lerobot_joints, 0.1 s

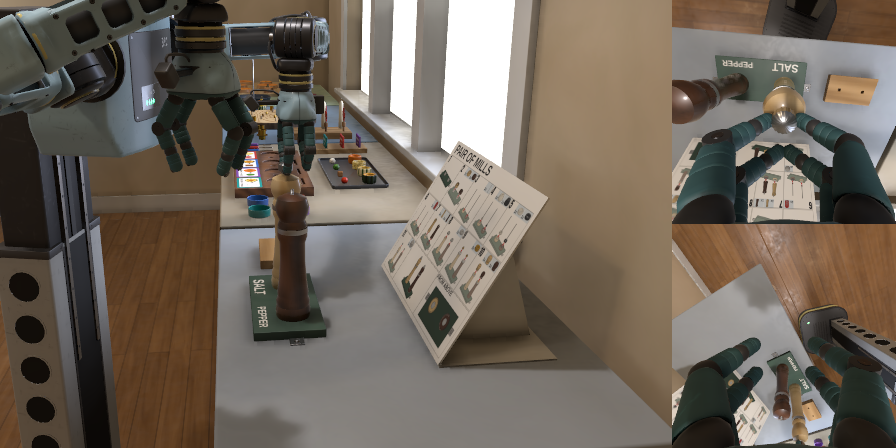R joints 117 95 -90 130 -74 112 51, 314 -361 342, 0 0 -100, -98 21 0, 48, tips 18 -32 131, 19 32 131, -19 32 131, -19 -32 131. L joints 92 25 -86 114 -87 94 -162, 362 20 249, 0 0 -100, -32 95 0, 18, tips 19 17 130, 19 -17 130, -19 -6 127, -19 6 127. Torso joints 751. Base. Camera 572 -1211 542, -10 95 -31, 99 11 1
{"right_j1.pos": 116.7, "right_j2.pos": 94.7, "right_j3.pos": -89.5, "right_j4.pos": 129.8, "right_j5.pos": -73.5, "right_j6.pos": 111.8, "right_j7.pos": 50.6, "right_grip.pos": 43, "right_thumb_x.pos": 18.3, "right_thumb_y.pos": -31.8, "right_thumb_z.pos": 131.0, "right_index_x.pos": 18.6, "right_index_y.pos": 32.5, "right_index_z.pos": 131.4, "right_middle_x.pos": -18.6, "right_middle_y.pos": 32.3, "right_middle_z.pos": 131.4, "right_ring_x.pos": -18.6, "right_ring_y.pos": -32.3, "right_ring_z.pos": 131.3, "left_j1.pos": 91.7, "left_j2.pos": 24.6, "left_j3.pos": -86.1, "left_j4.pos": 114.1, "left_j5.pos": -86.6, "left_j6.pos": 93.6, "left_j7.pos": -161.7, "left_grip.pos": 16, "left_thumb_x.pos": 19.4, "left_thumb_y.pos": 17.0, "left_thumb_z.pos": 130.3, "left_index_x.pos": 18.6, "left_index_y.pos": -17.1, "left_index_z.pos": 130.5, "left_middle_x.pos": -18.6, "left_middle_y.pos": -5.9, "left_middle_z.pos": 126.8, "left_ring_x.pos": -18.6, "left_ring_y.pos": 6.1, "left_ring_z.pos": 126.8, "t1.pos": 751.3, "forward.pos": 0.0, "left.pos": 0.0, "turn_left.pos": 0.0}

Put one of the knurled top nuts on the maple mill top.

{"right_j1.pos": 116.7, "right_j2.pos": 94.7, "right_j3.pos": -89.5, "right_j4.pos": 129.8, "right_j5.pos": -73.5, "right_j6.pos": 111.8, "right_j7.pos": 50.6, "right_grip.pos": 43, "right_thumb_x.pos": 18.2, "right_thumb_y.pos": -31.8, "right_thumb_z.pos": 131.1, "right_index_x.pos": 18.6, "right_index_y.pos": 32.4, "right_index_z.pos": 131.4, "right_middle_x.pos": -18.6, "right_middle_y.pos": 32.2, "right_middle_z.pos": 131.5, "right_ring_x.pos": -18.6, "right_ring_y.pos": -32.2, "right_ring_z.pos": 131.3, "left_j1.pos": 91.7, "left_j2.pos": 24.5, "left_j3.pos": -86.1, "left_j4.pos": 114.1, "left_j5.pos": -86.6, "left_j6.pos": 93.6, "left_j7.pos": -161.6, "left_grip.pos": 18, "left_thumb_x.pos": 19.4, "left_thumb_y.pos": 19.1, "left_thumb_z.pos": 130.4, "left_index_x.pos": 18.6, "left_index_y.pos": -19.3, "left_index_z.pos": 130.5, "left_middle_x.pos": -18.6, "left_middle_y.pos": -8.1, "left_middle_z.pos": 126.8, "left_ring_x.pos": -18.6, "left_ring_y.pos": 8.2, "left_ring_z.pos": 126.8, "t1.pos": 751.3, "forward.pos": 0.0, "left.pos": -0.1, "turn_left.pos": 0.0}
